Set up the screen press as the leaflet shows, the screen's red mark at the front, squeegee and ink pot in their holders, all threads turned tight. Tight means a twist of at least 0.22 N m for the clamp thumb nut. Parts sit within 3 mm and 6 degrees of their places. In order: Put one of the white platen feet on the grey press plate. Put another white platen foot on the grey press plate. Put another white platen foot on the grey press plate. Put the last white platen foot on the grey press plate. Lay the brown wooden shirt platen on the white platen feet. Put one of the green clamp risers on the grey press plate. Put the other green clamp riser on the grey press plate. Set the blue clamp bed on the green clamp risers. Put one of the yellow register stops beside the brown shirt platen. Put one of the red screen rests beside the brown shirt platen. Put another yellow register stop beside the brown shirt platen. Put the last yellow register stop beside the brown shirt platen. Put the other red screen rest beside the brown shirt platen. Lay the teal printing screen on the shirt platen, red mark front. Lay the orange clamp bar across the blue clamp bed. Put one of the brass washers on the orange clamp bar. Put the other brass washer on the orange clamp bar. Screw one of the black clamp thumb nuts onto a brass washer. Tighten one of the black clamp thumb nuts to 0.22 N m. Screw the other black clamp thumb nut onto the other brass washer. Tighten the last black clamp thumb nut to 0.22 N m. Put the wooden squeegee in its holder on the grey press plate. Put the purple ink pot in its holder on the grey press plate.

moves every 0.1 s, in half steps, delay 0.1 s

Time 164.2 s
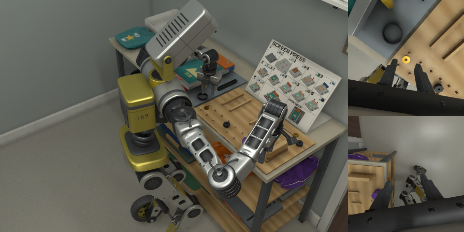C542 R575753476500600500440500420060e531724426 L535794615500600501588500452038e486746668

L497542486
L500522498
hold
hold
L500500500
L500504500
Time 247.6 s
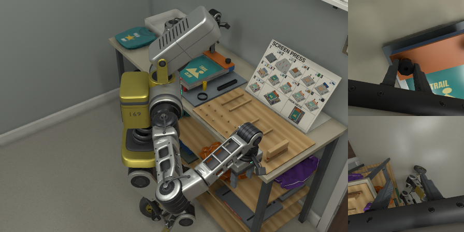C542 R550753448500600500419500442060e493725413 L549792718500600500507500400031e493732672

L500500498500594500500
L500500498500614500500
L500500498500616500500
L500500498500616500500
L500500498500616500500
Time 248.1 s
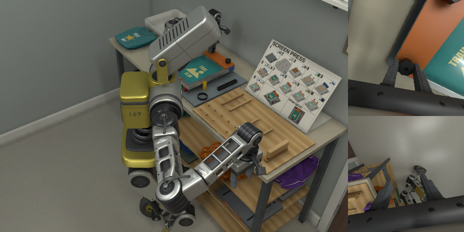C542 R550753448500600500419500442060e493725413 L549792718500600500429500429031e493732672

L500500498500616500500
L500500498500616500500
L500500498500616500500
L498500498500616500500
L497500497500616500500
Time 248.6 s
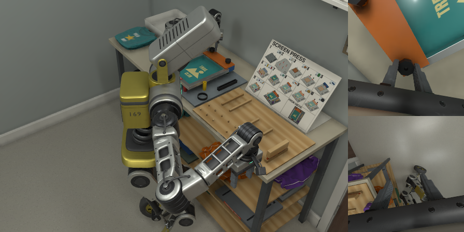C542 R550753448500600500419500442060e493725413 L549792718500600500404500527031e493733672

L497500497500616500500
L498500498500616500500
L498500498500616500500
L498500498500614500500
L498500498500614500500
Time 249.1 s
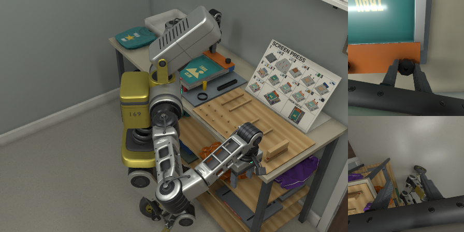C542 R550753448500600500419500442060e493725413 L549792718500600500476500597031e493733672

L498500498500616500500
L496500499500616500500
L496500499500616500500
L498500500500616500500
L498500500502616500500e497492503
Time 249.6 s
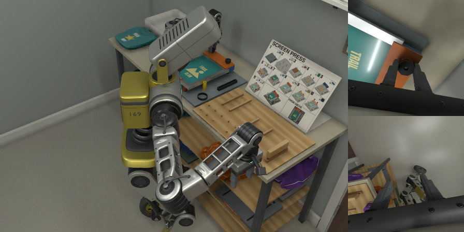C542 R550753448500600500419500442060e493725413 L549792718500600499573500569031e493733672

L498500500502616500500
L498500500500614500500
L498500500500614500500
L498500500500614500500
L498500500500608500500
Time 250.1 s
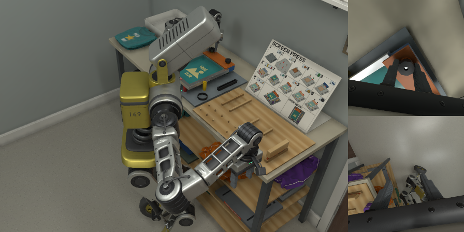C542 R550753448500600500419500442060e493725413 L549792718500600500598500480031e493732672

L498500500500568500500
L500500500500526500510
hold
L500500500
hold
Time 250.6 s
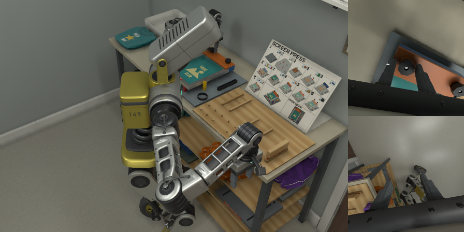C542 R550753448500600500419500442060e493725413 L548792718500600500575500434041e493732672

L500500500500492500500
L500500500500452500500
L500500500500410500500
L500500500500390500500
L500500500500386500500
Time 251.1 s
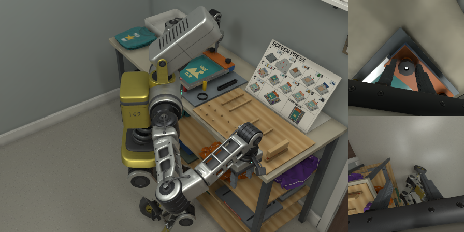C542 R550753448500600500419500442060e493725413 L548792718500600500593500463041e493732672

L500500500500386500500
L500500500500386500500
L500500500500384500500
L500500500500384500500
L500500500500386500500
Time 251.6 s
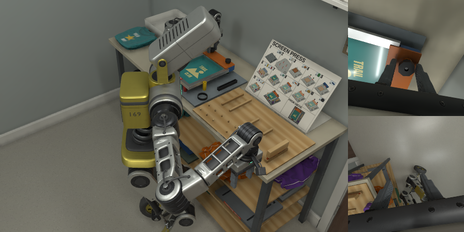C542 R550753448500600500419500442060e493725413 L548792718500600500571500571041e493732672

L500500500500386500500
L500500500500386500500
L502500500500386500500
L502500500500386500500
L500500500500384500500
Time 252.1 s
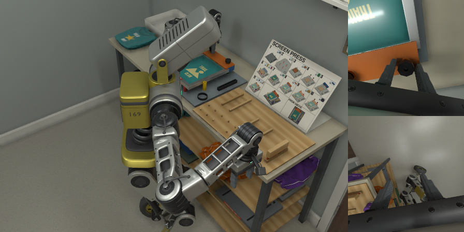C542 R550753448500600500419500442060e493725413 L549792718500600500474500597041e493733672

L498500500500384500500
L500500500500386500500
L500500500500386500500
L500500500500386500500
L500500500500386500500
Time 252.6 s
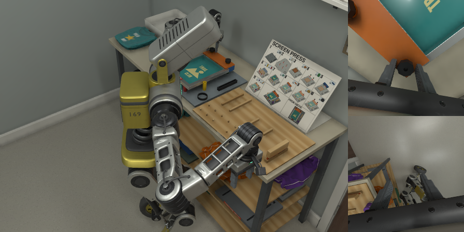C542 R550753448500600500419500442060e493725413 L548792718500600500403500524041e493733672

L500500500500386500500
L500500500500384500500
L500500500500384500500e500494502
L500500500500386500500
L500498500500386500500
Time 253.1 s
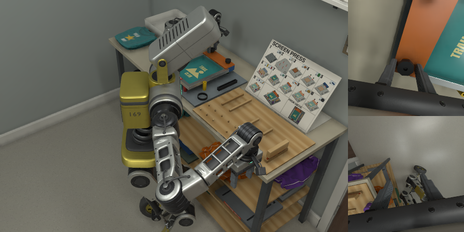C542 R550753448500600500419500442060e493725413 L549792718500600500431500427041e493732672

L500500500500386500500
L500500500500394500500
L500500500500432500500
L500500498498474500485
hold
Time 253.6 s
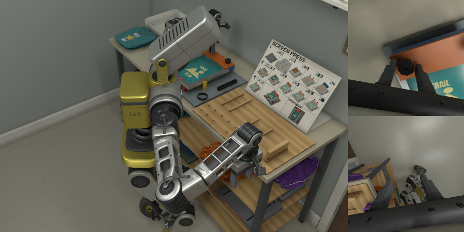C542 R550753448500600500419500442060e493725413 L548792718500600500507500400041e493732672

L500500500500500500500
hold
hold
L500500500500500500495
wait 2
L500500500500548500500
L500500500500594500500
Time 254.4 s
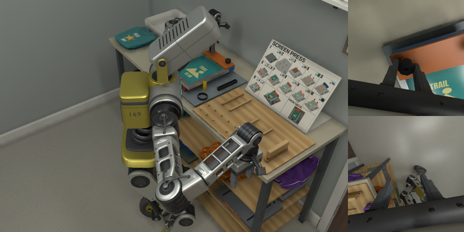C542 R550753448500600500419500442060e493725413 L548792718500600500504500400031e493732672

L500500498500614500500
L500500498500614500500
L500500498500614500500
L500500498500616500500
L500500498500616500500
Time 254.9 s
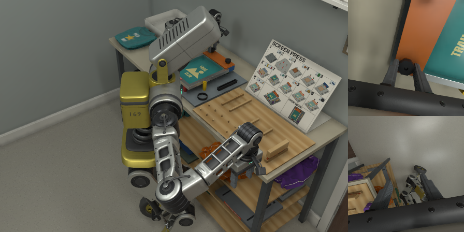C542 R550753448500600500419500442060e493725413 L549792718500600500416500446031e493732672

L500500498500614500500
L499500496500614500500
L499500496500616500500
L497500497500616500500
L497500497500614500500
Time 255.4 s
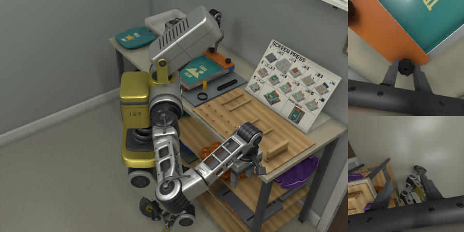C542 R550753448500600500419500442060e493725413 L549792718500600500412500547031e493733672

L497500497500614500500
L497500497498614502500
L497500497498616502500
L496500499500616502500
L496500499500614500500
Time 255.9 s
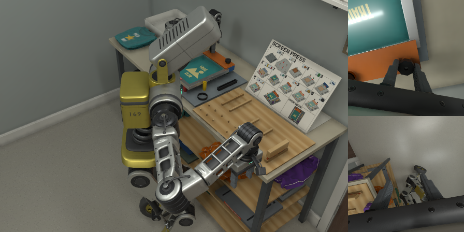C542 R550753448500600500419500442060e493725413 L549792718500600500497500600031e493733672

L496500499500614500500
L496500499500614502500
L496500501500614502500
L496500501500614500500
L496500501500616500500
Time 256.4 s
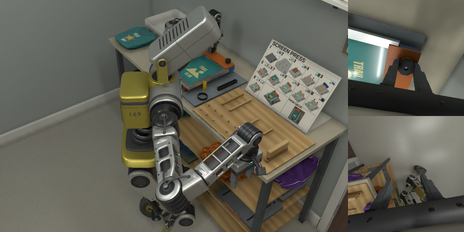C542 R550753448500600500419500442060e493725413 L549792718500600500586500552031e493733672

L498500500500616500500
L498500500500614500500
L498500500500614500500
L498500500500606500500
L498500500500568500500
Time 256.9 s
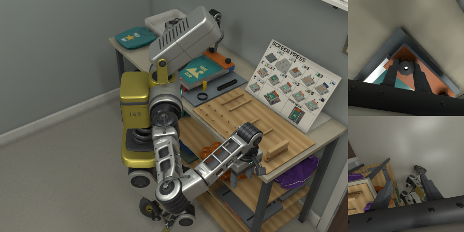C542 R550753448500600500419500442060e493725413 L549792718500600500587500451031e493733672

L500500500500526500510
hold
hold
hold
L500500500502492500500
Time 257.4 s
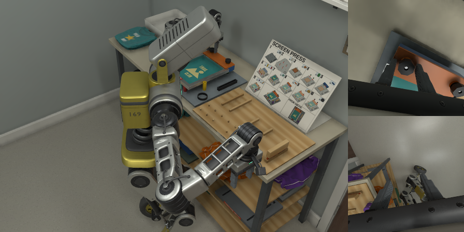C542 R550753448500600500419500442060e493725413 L548792718500600499576500435041e493733672

L500500500500452500500
L500500500500410500500
L502500500500388500500e502496502
L500500500500384500500
L500500500500384500500
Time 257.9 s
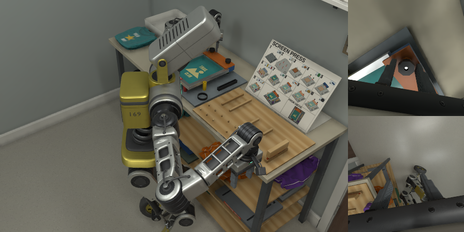C542 R550753448500600500419500442060e493725413 L549792718500600500600500495041e493733672

L498502500500384500500
L500500500500384500500
L500500500500384500500
L500500500500384500500
L500500500500384500500
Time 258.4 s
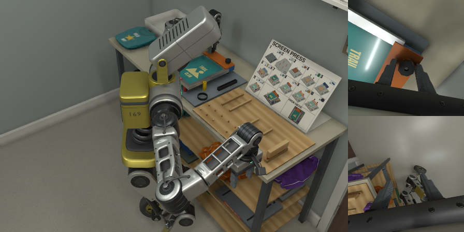C542 R550753448500600500419500442060e493725413 L548792718500600500553500585041e493732672

L500500500500384500500
L500500500500384500500
L500500500500384500500
L500500500500384500500
L500500500500384500500
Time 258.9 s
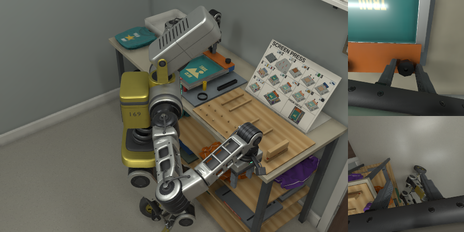C542 R550753448500600500419500442060e493725413 L548792718500600500451500587041e493733672

L500500500500384500500
L500500500500384500500
L500500500500384500500
L500500500500384500500
L500500500500384500500
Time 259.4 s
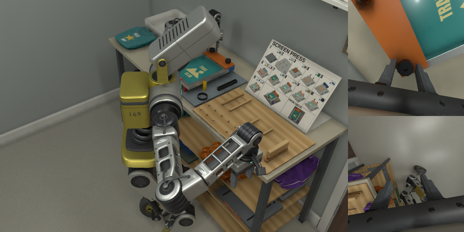C542 R550753448500600500419500442060e493725413 L548792718500600500400500499041e493733672

L500500500500384500500
L500500500500392500500
L500500500500430500500
L500500500500474500482
hold
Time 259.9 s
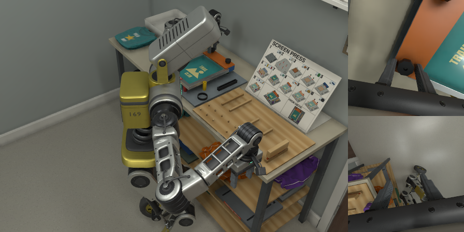C542 R550753448500600500419500442060e493725413 L548792718500600500435500424041e493733672

hold
hold
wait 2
L500500498498542502500
L500500498498582502500
L500500498500598500500
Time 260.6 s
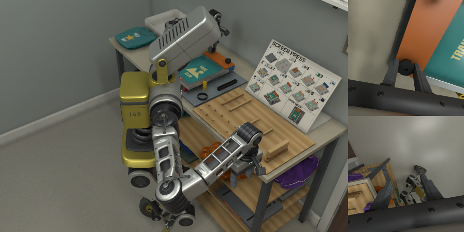C542 R550753448500600500419500442060e493725413 L549792718500600500421500439031e493733672

L498500498500600500500
L498500498500600500500
L500500498500600500500
L500500498500600502500
L498500498500602502500
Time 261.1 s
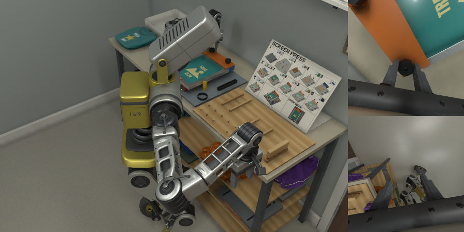C542 R550753448500600500419500442060e493725413 L549792718500600500403500526031e493733672

L498500498500602500500
L498500498500600500500
L498500498500600502500
L498500498500598502500
L498500498500582500500
